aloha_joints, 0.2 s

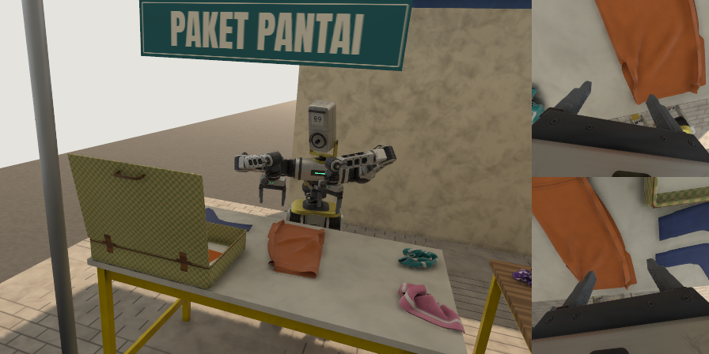R joints 105 43 -84 82 105 -112 50, 466 -238 221, -13 2 -99, -12 -99 -1, 90. L joints 125 14 -111 88 125 -82 23, 429 22 202, 0 0 -100, -68 -74 0, 97. Torso joints 324. Base. Camera 2071 -151 808, -96 -7 -28, -9 99 6
[2.184, 0.243, -1.934, 1.540, 2.175, -1.424, 0.399, 0.89, 1.832, 0.744, -1.470, 1.429, 1.840, -1.951, 0.879, 0.82, 0.324, 0.000, 0.000, 0.000]

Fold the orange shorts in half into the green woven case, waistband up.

[2.153, 0.217, -1.924, 1.482, 2.158, -1.438, 0.292, 0.89, 1.881, 0.744, -1.554, 1.454, 1.873, -1.896, 0.739, 0.79, 0.324, 0.000, 0.000, 0.000]
